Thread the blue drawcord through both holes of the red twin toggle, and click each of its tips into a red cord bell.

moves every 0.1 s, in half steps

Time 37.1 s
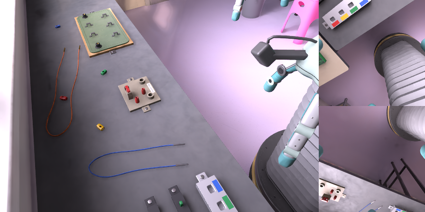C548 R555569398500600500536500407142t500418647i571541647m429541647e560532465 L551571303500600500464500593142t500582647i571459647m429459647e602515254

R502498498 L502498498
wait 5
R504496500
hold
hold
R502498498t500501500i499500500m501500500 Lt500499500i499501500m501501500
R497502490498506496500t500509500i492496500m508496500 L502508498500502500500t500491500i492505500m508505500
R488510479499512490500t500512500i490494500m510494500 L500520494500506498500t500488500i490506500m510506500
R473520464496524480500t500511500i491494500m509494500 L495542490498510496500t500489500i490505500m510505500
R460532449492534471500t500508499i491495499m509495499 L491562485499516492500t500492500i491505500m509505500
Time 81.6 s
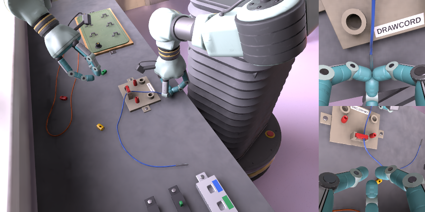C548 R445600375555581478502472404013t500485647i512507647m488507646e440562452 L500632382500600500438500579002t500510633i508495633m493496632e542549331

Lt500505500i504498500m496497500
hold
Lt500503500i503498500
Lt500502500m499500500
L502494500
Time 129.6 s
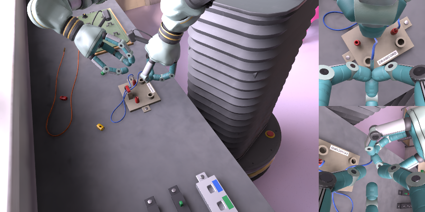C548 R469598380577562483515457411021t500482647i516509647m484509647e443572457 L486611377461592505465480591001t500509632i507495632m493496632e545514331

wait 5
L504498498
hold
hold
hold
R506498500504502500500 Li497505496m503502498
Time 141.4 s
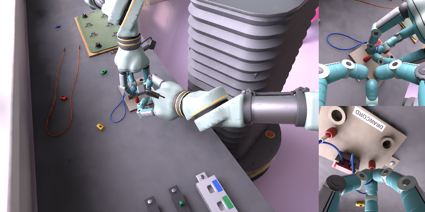C548 R473617372494599489541493409000t500493646i506505647m492504647e443563440 L483611358439547563494417555012t500514632i512493632m487493633e586565310

R502488502
hold
R500494500
hold
hold
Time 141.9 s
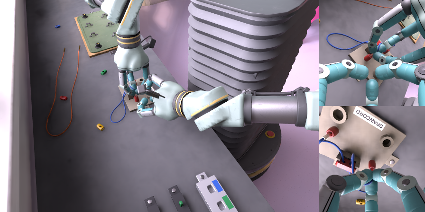C548 R473616372494599489541493409000t500493646i506505647m492504647e443562440 L483611358439547563494417556012t500514632i512493632m487493633e587565310

hold
R502498502
R502500502
R502504502
R502506502
hold
R502502500
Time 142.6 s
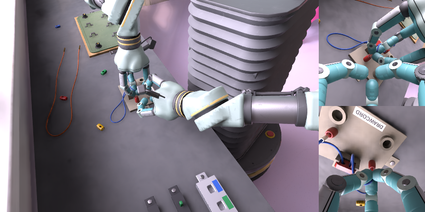C548 R473617372494599489541493409000t500493646i506505647m492504647e443563440 L483611358439547563494417556012t500514632i512493632m487493633e587565310

hold
R502500500
hold
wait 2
Rt500510495i487491491m513493492
Rt500503497i494496495m506497495
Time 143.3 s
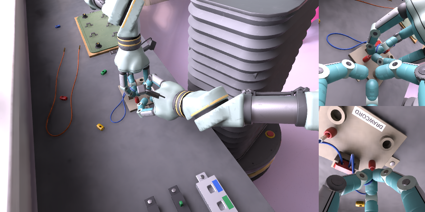C548 R473618372494599489541493409000t500493647i507505647m492504647e444563440 L483611358439547563494417556012t500514632i512493632m487493633e587565310

Rt500495500i503501499m498502499
Rt500492500i506502500m496503500
Rt500492501i506503501m495504501
Rt500495500i505502500
Rt500499500i502501500m498501500
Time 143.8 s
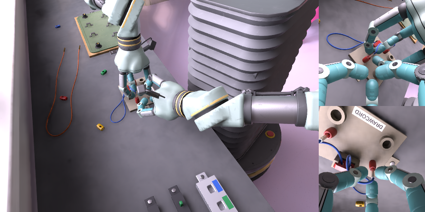C548 R473618372494599489541493409013t500485647i512507647m487507647e444563440 L483611358439547563494417556012t500514632i512493632m487493633e587565310

hold
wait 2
R502496502t500497500i503502500m497502500 L502494498t500509500i507496500m493496500
R504494500 L504490496i507495500m493495500
R508492501 L507482491
R510488499 L509476487i503498500m497498500
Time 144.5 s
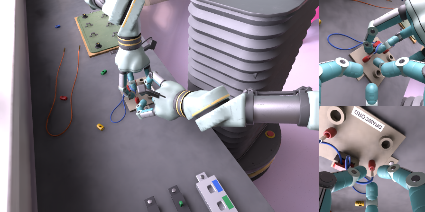C548 R473617372494599489541493409019t500483647i516509647m485509646e444563440 L483610358439547563494417556027t500522632i518489632m482489632e587564309

R512480499 L512468481
R510470499 L512464477
R506456502 L514460475
R499442508 L514460475
R490424519 L512462477
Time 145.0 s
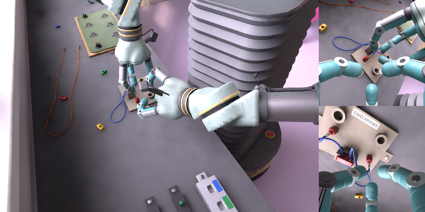C548 R474611372494599489542493409020t500482647i516509647m484509646e443559439 L486604353439547563494417556030t500523632i520489632m480489632e590560308

R484410529 L510466479
R479406532 L509474485
R479410532 L507482491
R484428529 L504488494
R488448521
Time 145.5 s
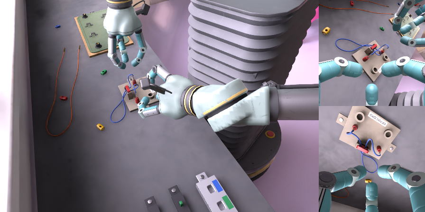C548 R470593378494599489541492409020t500482647i516509647m484509646e439547443 L487599349439547563494417555030t500523632i520489632m480489632e592558307

R495470514
R498484506
hold
hold
R502498502
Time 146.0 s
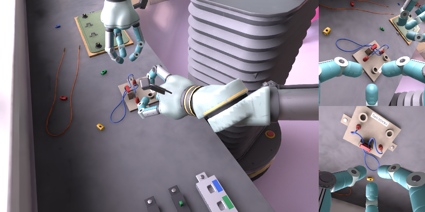C548 R470590379494599489541493409020t500482647i516509647m484509646e439545445 L487599349439547563494417555030t500523632i520489632m480489632e593557307

hold
hold
hold
hold
hold
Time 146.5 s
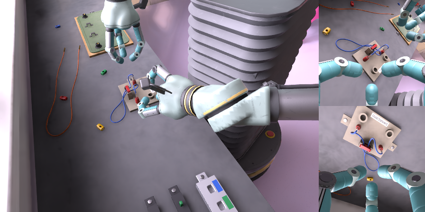C548 R470590379494599489542493409020t500482647i516509647m484509646e439545445 L487599349439547563494417556030t500523632i520489632m480489632e593557307

done
